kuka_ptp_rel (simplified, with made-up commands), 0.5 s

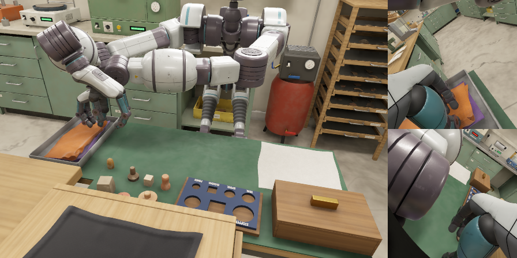R joints 111 47 -49 76 101 -99 -56, 813 -333 152, -1 -8 -100, 7 99 -8, 44, tips 21 26 153, 30 90 155, 5 90 154. L joints 124 -12 -90 66 98 -52 -17, 668 -467 41, 2 -4 -100, 3 100 -4, 12, tips 21 -42 153, 30 -74 154, 6 -74 154. Torso joints 272. Camera 1501 22 576, -84 -11 -53, -15 99 3

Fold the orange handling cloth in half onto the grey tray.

R: GRIP(43.7)
L: PTP_REL {A1 -0.42, A2 0.12, A3 -0.46, A4 0.91, A5 -0.80, A6 0.60, A7 0.91}
